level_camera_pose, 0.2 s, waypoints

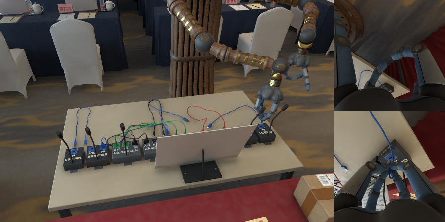R 529 858 1101, -18 94 -27, 21 -23 -95, 6, tips 0 -12 178, 14 1 178, 0 14 178, -15 1 178. L 802 802 1419, 0 100 0, 98 0 19, 24, tips 0 22 163, 140 0 163, 0 -22 163, -146 0 158. Base. Camera 965, 0 60 80, 100 0 0
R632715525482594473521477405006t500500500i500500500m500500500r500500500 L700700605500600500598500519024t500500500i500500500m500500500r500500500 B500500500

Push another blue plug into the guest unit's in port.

R632716524482594473521477405000t500520487i471499480m500471480r528499481 Lt500501500i506500494r500500499
